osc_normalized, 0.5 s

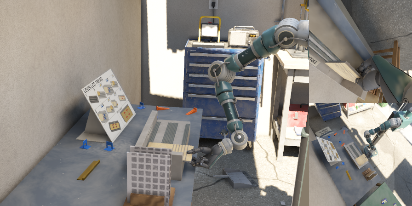R 294 -480 69, 59 -78 20, 7 -19 -98, 2, tips 14 35 124, 26 52 125, 5 51 124, -10 43 56, -22 42 51. Base. Camera 1713 36 809, -85 -41 -32, -44 90 1

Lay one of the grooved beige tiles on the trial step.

[-0.001, 0.007, -0.005, 0.018, 0.002, -0.002, 0.92, -0.003, -0.267, 0.145, 0.034, 0.110, 0.049, -0.002, 0.098, 0.044, 0.000, 0.000, 0.000, 0.000, 0.000, 0.000, 0.000, 0.000, 0.000]
